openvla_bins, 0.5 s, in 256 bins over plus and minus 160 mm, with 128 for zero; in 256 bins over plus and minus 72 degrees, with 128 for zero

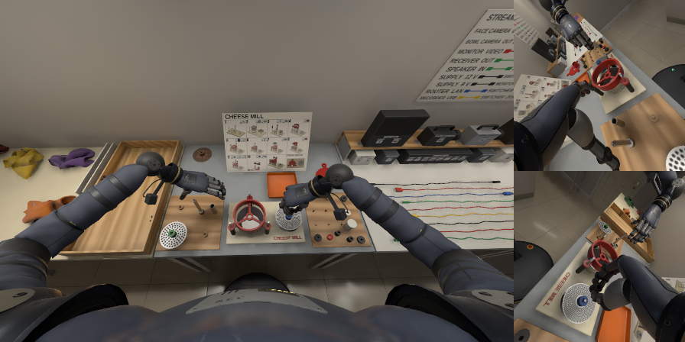R 127 145 645, 0 58 82, -100 4 -3, 11, tips 15 33 124, 24 58 125, 6 58 125, -10 42 56, -22 42 51. L -202 102 666, 0 58 82, -100 3 -2, 96, tips 15 30 113, 21 -123 113, 4 -124 114, -12 -124 111, -29 -118 91. Base. Head 0 54. Camera 1625, 0 -58 -81

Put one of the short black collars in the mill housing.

49 132 111 128 149 159 0 128 128 128 128 128 128 128 128 128 128 128 128 128 128 128 93 125 138 128 128 128 255 128 128 128 128 128 128 128 128 128 128 128 128 128 128 128 128 128 128 128 128
